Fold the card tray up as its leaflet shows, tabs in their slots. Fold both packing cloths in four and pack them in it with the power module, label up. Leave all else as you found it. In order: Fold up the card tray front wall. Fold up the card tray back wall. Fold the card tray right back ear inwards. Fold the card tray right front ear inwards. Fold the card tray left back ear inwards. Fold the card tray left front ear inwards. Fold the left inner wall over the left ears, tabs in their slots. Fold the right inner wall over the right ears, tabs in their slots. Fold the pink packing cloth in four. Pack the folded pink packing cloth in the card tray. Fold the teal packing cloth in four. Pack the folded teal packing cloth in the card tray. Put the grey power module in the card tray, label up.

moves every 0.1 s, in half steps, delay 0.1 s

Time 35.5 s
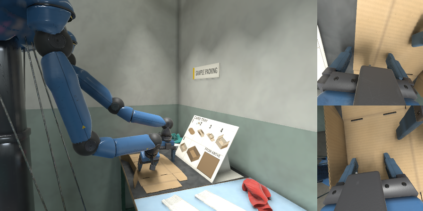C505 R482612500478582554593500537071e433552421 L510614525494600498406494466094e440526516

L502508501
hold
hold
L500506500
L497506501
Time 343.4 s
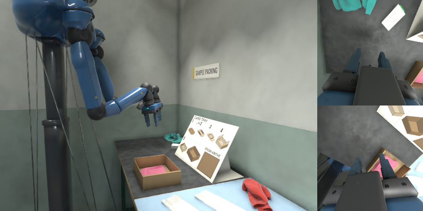C505 R492560534516598506589488457049e422530485 L500563606513599504533500406048e417527588

R499520502e500522500 L499522502e500522500
R499534502e500536500 L499536502e500536500
R499546502e498542499 L499546502e498542499
R500552500e496542499 L500550500e498542499
R501548498e498540499 L501546498e498540499
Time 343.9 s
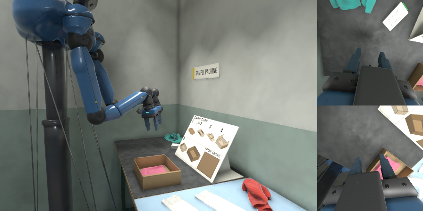C505 R491569534516599506589488457049e422539485 L500572607513599504534499406048e417536588

R501540498e500540500 L501540498e500540500
R498536499e500540500 L500538500e500540500
R499538502e500540500 L499538502e500540500
R500540500e500540500 L499538502e500540500
R500538500e500540500 L500538500e500540500
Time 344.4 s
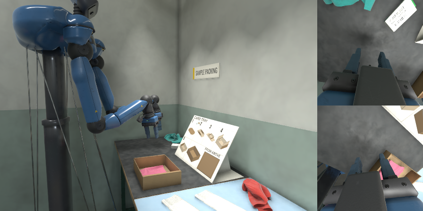C505 R492581534516598506589488457049e422550485 L500584607514599504533499406048e417547588

R500538500e500540500 L499538497e500540500
R500532500e502540501 L499530497e502540501
R500518500e503532503 L500518500e504532501
R500504500
hold
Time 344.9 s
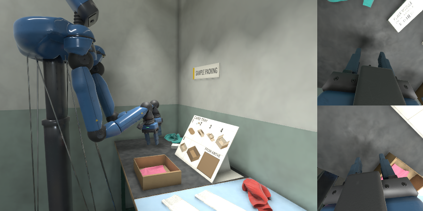C505 R492589534516598506589488457049e422559485 L500591607514599504533499406048e418556588

hold
hold
hold
L519506513
L538512525500502500500
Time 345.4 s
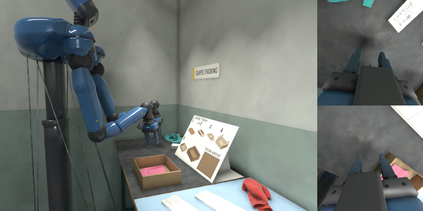C505 R492589534516598506589488457049e422558485 L500591607514599504533499406048e418556588

L547512528
L547514528500502500500
L545512528500504500500
L543512527
L543512527
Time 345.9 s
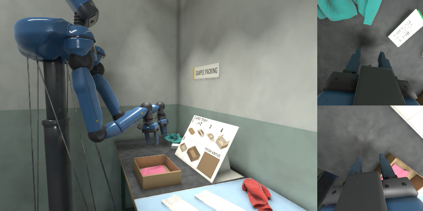C505 R492589534516598506589488457049e422558485 L513595615513599504531499405048e431550593

L545512528501502498500
L545512529
L541512526502502501500
L526506516
hold
